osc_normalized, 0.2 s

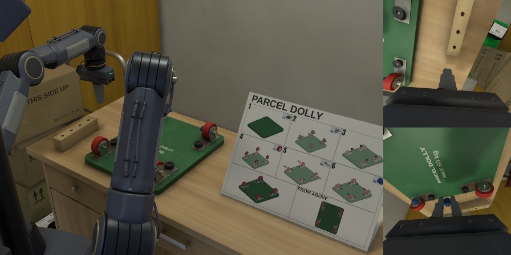R 552 39 873, 19 41 -89, -91 42 0, 16. L 643 250 855, 0 0 -100, 1 100 0, 0. Base. Camera -514 -618 1550, 79 36 -50, 41 -91 -2

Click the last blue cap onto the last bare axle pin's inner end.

[0.000, -0.006, 0.000, 0.000, 0.000, 0.000, 1.00, -0.002, -0.005, 0.003, 0.000, 0.000, 0.000, 1.00, -0.109, -0.316, 0.149]
